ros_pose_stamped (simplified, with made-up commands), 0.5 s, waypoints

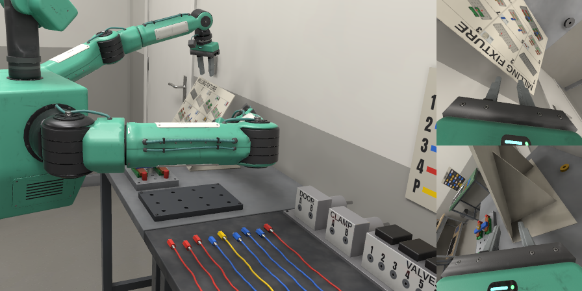R 661 70 114, -4 88 -48, 83 -24 -51, 41. L 830 358 297, 24 8 -97, -32 95 0, 37. Base. Camera -220 -1151 549, 57 77 -29, 81 -58 6
right_pose: {position: {x: 0.6612, y: 0.0696, z: 0.1143}, orientation: {x: -0.756, y: -0.410, z: -0.224, w: 0.459}}
right_gripper: {position: 0.0405}
left_pose: {position: {x: 0.8297, y: 0.3575, z: 0.2966}, orientation: {x: -0.159, y: 0.979, z: 0.023, w: 0.127}}
left_gripper: {position: 0.0367}
base: {forward: 0.0000, left: 0.0000, turn_left: 0.000}

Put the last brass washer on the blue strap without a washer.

right_pose: {position: {x: 0.6604, y: 0.0989, z: 0.0976}, orientation: {x: -0.756, y: -0.410, z: -0.225, w: 0.458}}
left_pose: {position: {x: 0.8301, y: 0.3576, z: 0.2963}, orientation: {x: -0.159, y: 0.979, z: 0.023, w: 0.127}}
base: {forward: 0.0001, left: -0.0001, turn_left: 0.000}
